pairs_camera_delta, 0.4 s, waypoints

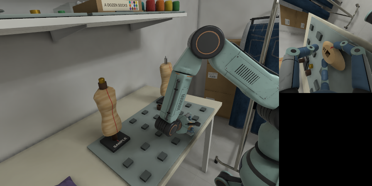R 269 170 812, 62 13 77, -37 92 14, 47, tips 0 -28 145, 31 14 146, -29 14 145. Base. Camera 569, -10 -90 -41

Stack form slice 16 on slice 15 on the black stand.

position x=-12 y=-56 z=-12 rotation rx=+0.0 ry=+0.2 rz=+0.2 grip=-14 thumb thumb_x=+0 thumb_y=+0 thumb_z=+0 index index_x=-10 index_y=-2 index_z=-2 middle middle_x=+10 middle_y=-2 middle_z=-3 | base forward=+0 left=+0 turn_left=+0.0
